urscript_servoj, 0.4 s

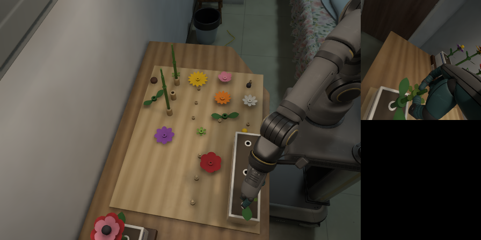R joints -12 10 42 111 3 26 -13, 314 380 189, -4 0 -100, 46 89 -2, 6, tips 15 25 91, 15 50 92, 6 38 53. Torso joints 573. Base. Camera 411 587 878, 16 -51 -85, -98 -18 -7
servoj([-0.2119, 0.1808, 0.7338, 1.9355, 0.0516, 0.4559, -0.2236])
rq_move(235)
set_thumb([0.015, 0.025, 0.091])
set_index([0.015, 0.050, 0.092])
set_middle([0.006, 0.038, 0.053])
set_torso([0.573])
set_base([0.000, 0.000, 0.0000])

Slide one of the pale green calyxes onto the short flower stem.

servoj([-0.2149, 0.1878, 0.7309, 1.9412, 0.0452, 0.4435, -0.2218])
rq_move(223)
set_thumb([0.015, 0.022, 0.090])
set_index([0.015, 0.053, 0.092])
set_middle([0.006, 0.038, 0.052])
